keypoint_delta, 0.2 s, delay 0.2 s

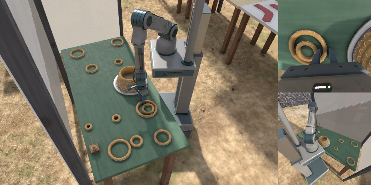R 15 1177 976, 4 100 -8, -49 9 87, 27. Base. Camera 1207, 0 75 66, 100 0 0

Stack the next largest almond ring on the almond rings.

R500515500 B500500500
